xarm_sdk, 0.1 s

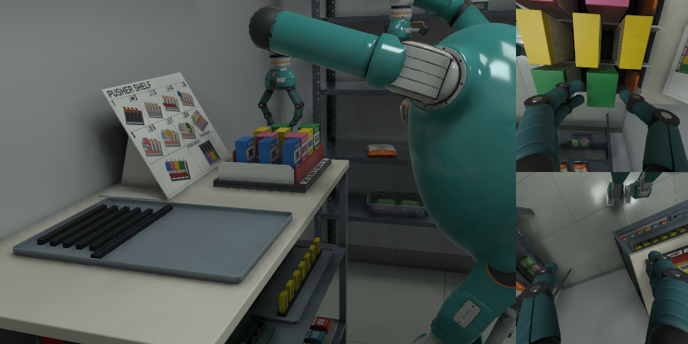R 310 -206 247, 0 -1 -100, 0 100 -1, 126, tips 0 -75 146, 12 74 147, -12 74 147. L 530 66 133, -1 -1 -100, 94 34 -1, 51, tips 0 34 145, 12 -34 147, -12 -34 146. Base. Camera -387 1252 400, 63 -73 -27, -77 -64 -4
right.set_servo_cartesian([310.2, -206.2, 246.9, -179.7, 0.3, -179.9])
right.set_gripper_position(850)
right.move_thumb(0.0, -74.9, 145.6)
right.move_index(11.5, 73.6, 146.7)
right.move_middle(-11.5, 73.6, 146.7)
left.set_servo_cartesian([530.1, 65.7, 132.7, -179.5, 0.3, 110.1])
left.set_gripper_position(343)
left.move_thumb(0.0, 34.4, 145.3)
left.move_index(11.5, -33.6, 146.6)
left.move_middle(-11.5, -33.7, 146.4)
base.move(0.0, 0.0, 0.0)

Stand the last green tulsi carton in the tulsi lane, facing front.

right.set_servo_cartesian([310.4, -206.1, 246.6, -179.7, 0.3, -179.9])
left.set_servo_cartesian([530.9, 71.6, 156.7, -179.5, 0.3, 107.6])
left.set_gripper_position(354)
left.move_thumb(0.0, 35.5, 145.3)
left.move_index(11.5, -33.8, 146.7)
left.move_middle(-11.5, -33.9, 146.4)
base.move(-0.1, 0.1, 0.0)
